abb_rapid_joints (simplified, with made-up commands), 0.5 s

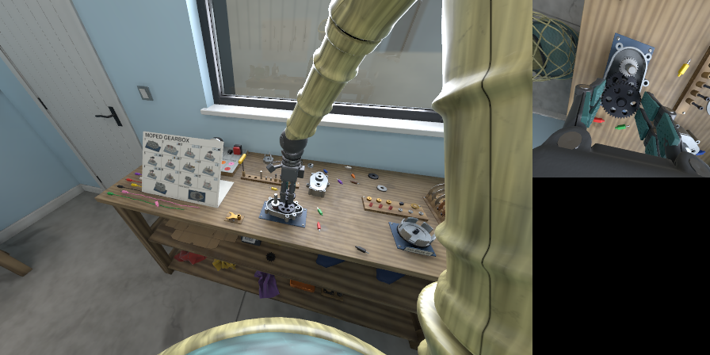R joints 152 -2 6 119 -3 -32 119, 637 -161 133, 1 0 -100, 94 -35 1, 60. Torso joints 617. Base. Camera 135 -10 618, 78 -10 -62, -13 -99 0
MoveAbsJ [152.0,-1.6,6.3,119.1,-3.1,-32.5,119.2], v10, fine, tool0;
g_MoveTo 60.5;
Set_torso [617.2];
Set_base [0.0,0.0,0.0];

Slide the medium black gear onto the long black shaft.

MoveAbsJ [147.0,-2.3,5.8,119.5,-3.1,-26.9,119.1], v150, fine, tool0;
g_MoveTo 50.7;
Set_base [0.2,0.0,0.0];
